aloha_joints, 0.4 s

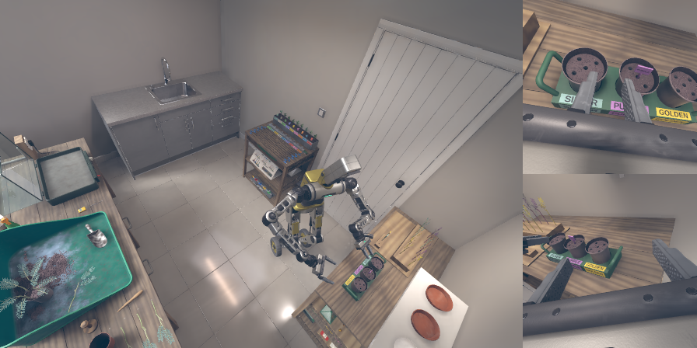R joints 101 66 -113 97 -3 20 -89, 568 -210 187, 61 75 -26, 77 -63 0, 110. L joints 48 27 -59 115 -4 -101 -109, 531 148 103, 82 28 -50, 32 -95 -1, 34. Torso joints 387. Base. Camera 805 -892 1475, -62 30 -73, 33 94 11
[0.834, 0.473, -1.036, 2.009, -0.064, -1.762, -1.898, 0.31, 1.761, 1.150, -1.977, 1.690, -0.055, 0.356, -1.554, 1.00, 0.387, 0.000, 0.000, 0.000]

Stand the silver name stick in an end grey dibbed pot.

[0.679, 0.833, -0.908, 2.265, 0.039, -1.674, -1.847, 0.31, 1.761, 1.150, -1.977, 1.690, -0.056, 0.355, -1.554, 1.00, 0.387, 0.000, 0.000, 0.000]
